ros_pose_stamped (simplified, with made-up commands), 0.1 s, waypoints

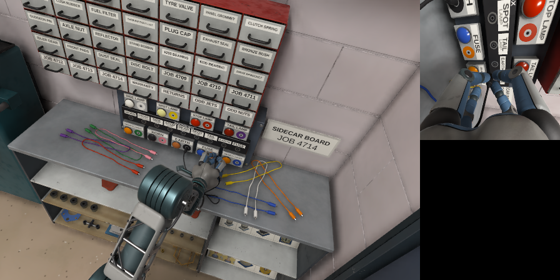R 797 -146 838, 98 -11 -19, 4 -75 66, 6, tips 0 -13 156, 20 0 158, 0 13 157, -44 0 165. Base. Camera 87 -231 1644, 70 12 -70, 31 -94 14
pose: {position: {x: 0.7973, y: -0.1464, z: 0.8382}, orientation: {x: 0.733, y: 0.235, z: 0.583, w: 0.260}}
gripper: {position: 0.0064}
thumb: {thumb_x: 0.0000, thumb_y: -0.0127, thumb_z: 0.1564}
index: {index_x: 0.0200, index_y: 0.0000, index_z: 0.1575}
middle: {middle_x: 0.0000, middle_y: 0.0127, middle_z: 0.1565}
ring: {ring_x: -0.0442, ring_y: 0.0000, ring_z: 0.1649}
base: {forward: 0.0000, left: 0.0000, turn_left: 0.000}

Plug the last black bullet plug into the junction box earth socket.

pose: {position: {x: 0.8233, y: -0.1486, z: 0.8394}, orientation: {x: 0.729, y: 0.237, z: 0.583, w: 0.270}}
gripper: {position: 0.0000}
thumb: {thumb_x: 0.0000, thumb_y: 0.0153, thumb_z: 0.1379}
index: {index_x: 0.0207, index_y: 0.0000, index_z: 0.1579}
middle: {middle_x: 0.0000, middle_y: -0.0289, middle_z: 0.1198}
ring: {ring_x: -0.0439, ring_y: 0.0000, ring_z: 0.1648}
base: {forward: -0.0006, left: 0.0000, turn_left: 0.000}
